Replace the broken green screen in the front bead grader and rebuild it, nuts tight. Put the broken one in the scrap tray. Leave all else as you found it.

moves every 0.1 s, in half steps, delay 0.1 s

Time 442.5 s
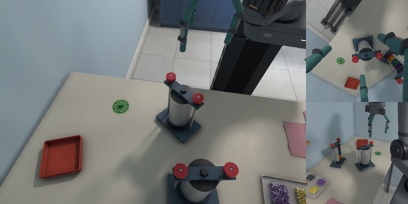C554 R533582362500600499596500471128e579504399

hold
B500498503
B501492511
B502483522
B502474533
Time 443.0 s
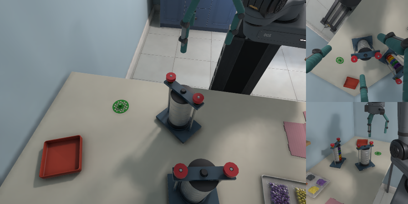C554 R532582359500600500597500476128e577504398

B502465543
B501458551
B500451559
B498445566
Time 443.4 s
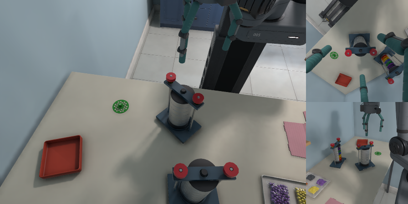C554 R528582350500600500600500492128e567504396

B495440572
B491437576
B487435578
B483435579
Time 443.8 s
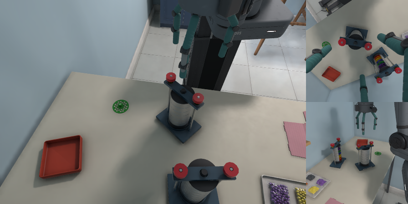C554 R526582342500600500599500512128e553504394

B479437578
B476440577
B474445573
B474451567
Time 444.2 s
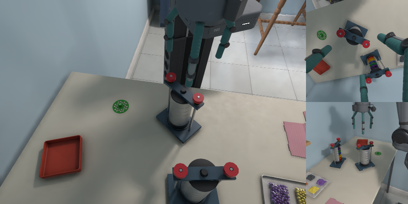C554 R525582338500600500594500535128e540504395

B475458560
B476465553
B479472544
B483479535
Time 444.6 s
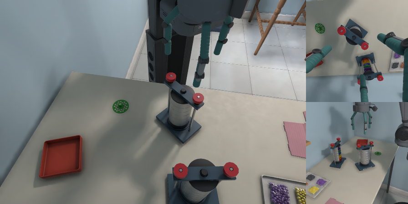C554 R526582340500600500587500550128e532504398

B487486524
B493492513
hold
hold
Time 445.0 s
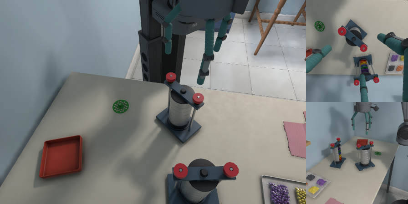C554 R527582340501600500584500554128e529504399

hold
hold
hold
hold
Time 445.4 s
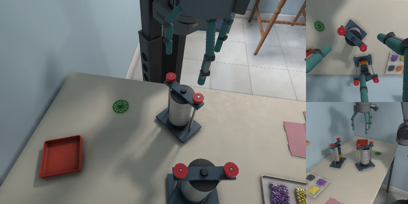C554 R527582340501600500584500554128e530504399

hold
hold
hold
R500498500500516500500
R502496499500534500497
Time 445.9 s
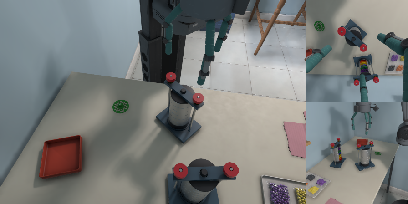C554 R527582340501600500587500550128e530504399

R503498497501556502500
R506504493501574502487
R508510493500588500500
R506512493498594501484
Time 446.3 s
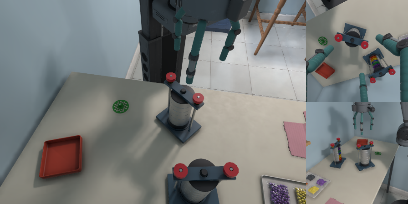C554 R528582339500600500600500499115e533505398

R505514496498596501500
R507514495498596501483
R506514493500596500500
R504512494500596500486
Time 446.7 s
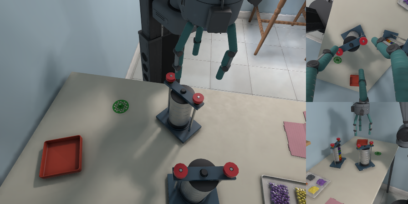C554 R529586338500600500574500432095e537505396

R504514494498598501500
R505514496498598501484
R505514496498598501500
R505514496500596500484
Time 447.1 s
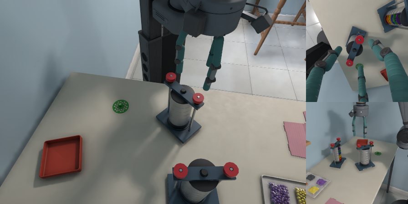C554 R530589337500600500508500400075e540506395

R507514495500596500500
R506512493498598501484
R505512496499598503500
R505514496501596502485
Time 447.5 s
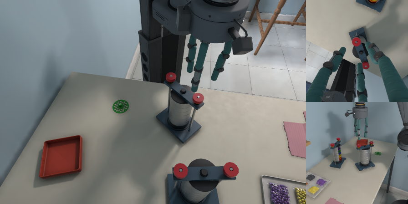C554 R531592336500600500432500426055e543507393

R504516494500598500500
R504514494498598501491
R505512496498596501500
R505512496500592500500
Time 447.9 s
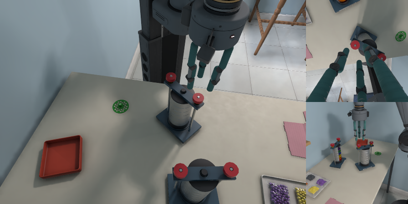C554 R532595335500600500400500490043e546508391

R503512497500578500500
R501510497500560500500
R502510499500534500500
R500512500500516500500
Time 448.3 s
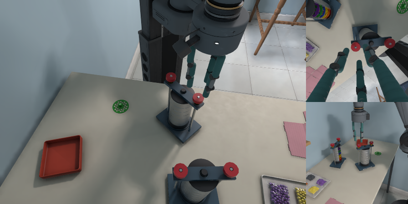C554 R533597334501600500404501528043e547509390

R500510500
hold
hold
hold
R501512497499510503500
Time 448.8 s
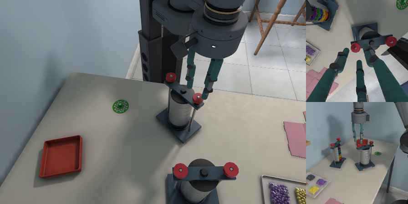C554 R533598334501600500404501529043e547510389

R500526494499522503500
R502536493500520500500
R500540496500512500500
R499534498500506500500
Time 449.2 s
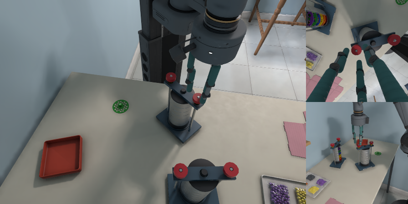C554 R533604333500600500409500540043e547512387

R500524500
R500512500
hold
hold
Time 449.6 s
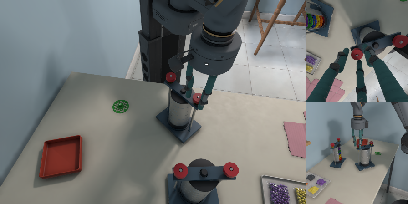C554 R533609333500600500409500542043e547512386

R500500500500500500477
hold
hold
hold
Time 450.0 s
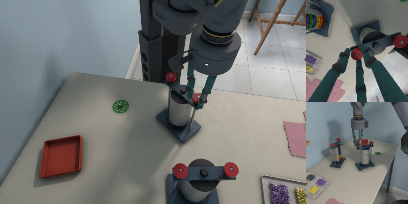C554 R533609333500600500409500542030e547512386

hold
hold
hold
hold
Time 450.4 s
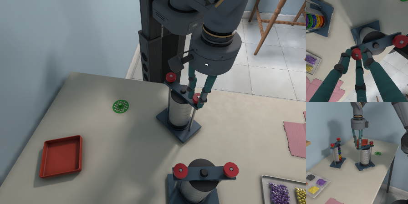C554 R533609333500600500409500542029e547512386

R500500500
R500502500
R500504500500498500500
R500504500500478500500
R500504500500456500500
R500504500500444500500
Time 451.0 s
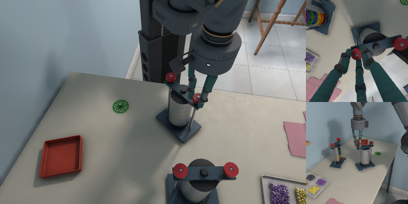C554 R533609333500600500404500527029e547512386

R500504500500446500500
R500504500500466500500
hold
hold
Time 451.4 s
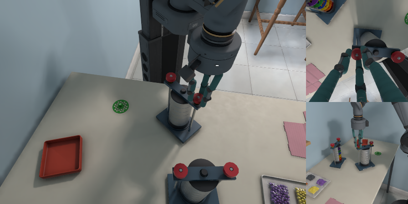C554 R533609333500600500400500502029e546512386

R500504500500470500500
R500504500500438500500
R500504500502414499500
R500504500502396499500
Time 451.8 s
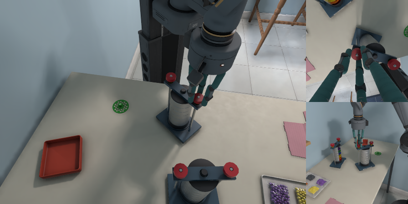C554 R533609333500600500407500464029e546511386

R500504500502388499500
R500504500502388499500
R499504498503388501500
R500504500503388501500
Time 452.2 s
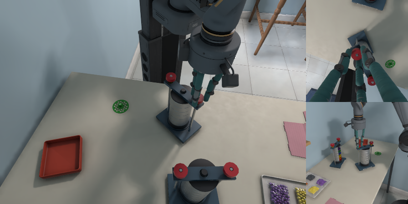C554 R533609333500600499473499404029e544510386

R502504499503386501500
R502504499503388501500
R502504499503388501500
R502504499501388502500
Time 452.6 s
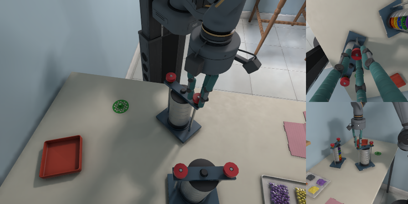C554 R533609333500600500553500415029e541509386

R502504499501386502500
R502504499503386501500
R502504499503388501500
R502502499500388500500
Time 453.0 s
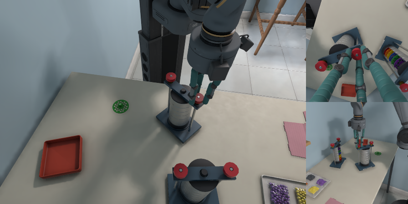C554 R533609333500600500596500473029e539509386

R502502499502388499500
R502502499503388501500
R500502500503388501500
R501502502503388501500
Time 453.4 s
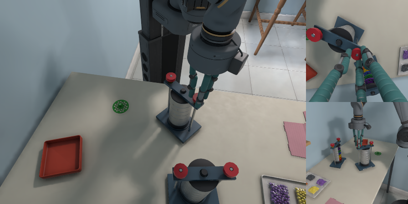C554 R533609333500600499584500554029e536508386

R501502502503390501500
R500502500503390501500
R500502500503388501500
R500502500503390501500
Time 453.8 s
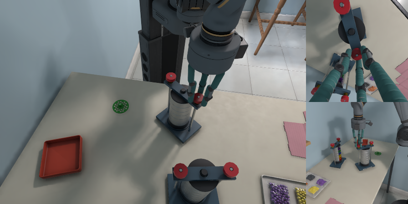C554 R533609333501600499507501600029e532508386

R500502500501388502500
R500502500501388502500
R500502500501390502500
R498502501501392502500
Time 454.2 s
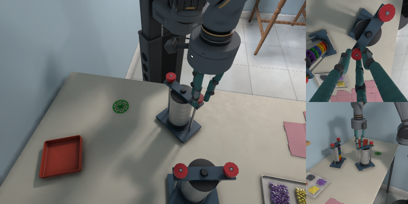C554 R533609333501600500438501579029e529508386

R498502501501408502500
R500502500501428502500
R500502500501458502500
R500502500501486502512
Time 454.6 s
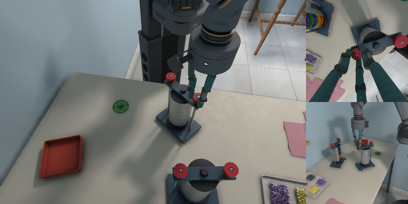C554 R533609333501600500407501536029e527508386

hold
hold
hold
hold
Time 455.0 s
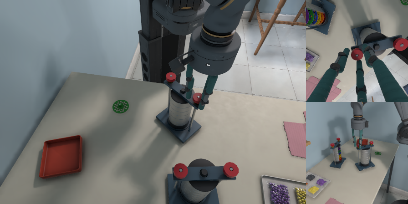C554 R533609333500600500407500536041e528509386

hold
R499500498498528501500
R499500498498560501500
R500500500500586500500
R501500502500602500500
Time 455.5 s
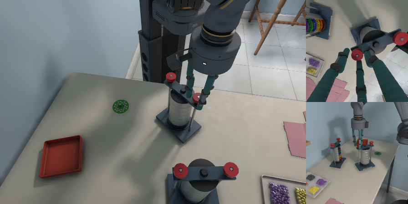C554 R533609333500600500427500569041e529508386

R500500500500610500500
R500500500500610500500
R500500500498610501500
R500500500498610501500
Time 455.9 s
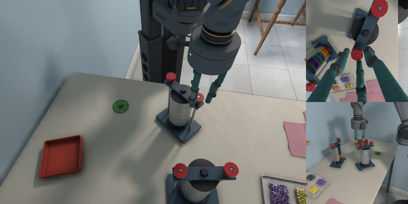C554 R533609333500600500502500600041e532508386

R500498500500610500500
R500500500500610500500
R500500500498610501500
R500500500498610501500
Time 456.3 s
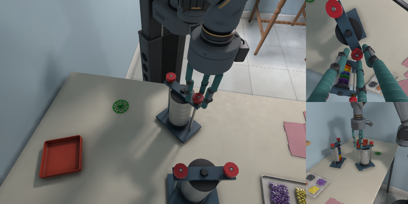C554 R533609333500600500568500573041e535508386

R500500500500610500500
R500500500500610500500
R500500500500610500500
R500500500498610501500
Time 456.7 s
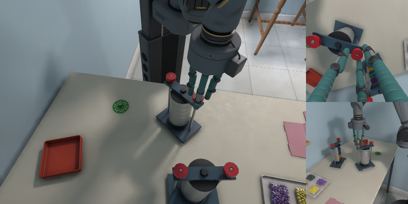C554 R533609333500600500600500499041e538508386

R500500500498610501500
R500500500498610501500
R500500500500612500500
R500500500500610500500
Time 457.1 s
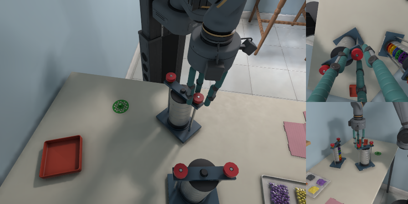C554 R533609333500600500558500419041e541509386

R500500500498610501500
R500500500498610501500
R502500499500610500500
R502500499500610500500
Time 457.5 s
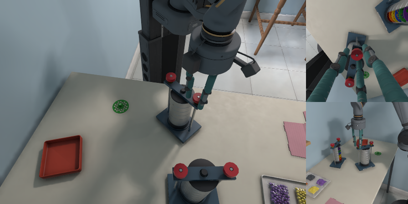C554 R533609333500600500489500401041e543510386

R500500500499610503500
R498500501499610503500
R500500500498610501500
R500500500500610500500
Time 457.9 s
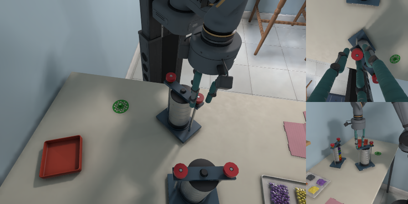C554 R533609333499600500419499441041e545511386

R500500500500610500500
R500500500498608501500
R500500500498594501500
R500500500500574500500
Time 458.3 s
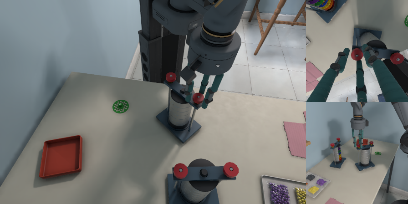C554 R533609333500600500402500518041e547512386

R500500500500540500500
R500500500500512500500
hold
R500500500500500500500
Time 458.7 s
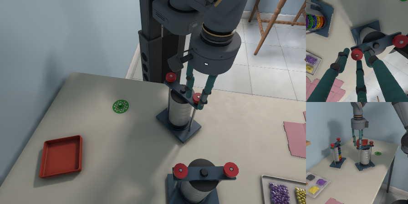C554 R533609333500600500410500543041e547512386

hold
R500500500500500500479
R500500500
hold
hold
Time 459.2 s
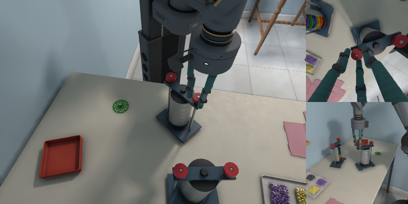C554 R533609333500600500410500543030e547512386

hold
hold
hold
hold
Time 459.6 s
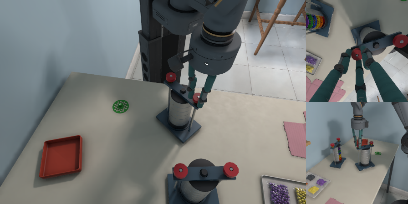C554 R533609333500600500410500543029e547512386

R500500500500496500500
R500500500500472500500
R500500500500442500500
R500500500501416502500
